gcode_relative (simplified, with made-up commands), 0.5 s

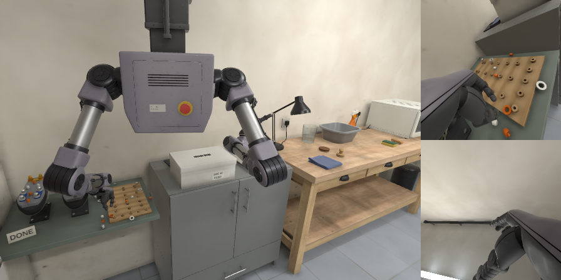R 237 -423 567, 2 -73 68, 82 40 41, 96, tips 15 -12 123, 26 105 124, 5 106 125, -16 106 122, -40 102 103. L 214 328 70, 1 1 -100, -97 24 0, 6, tips 15 -31 124, 22 -62 126, 5 -43 74, -11 -40 66, -27 -38 59. Base. Camera -862 -35 813, 93 -12 -34, -12 -99 3

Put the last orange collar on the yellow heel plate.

T2 G91 G1 X-0.5 Y-0.6 Z-12.7 A-0.1 B-0.1 C-1.2 S6.3
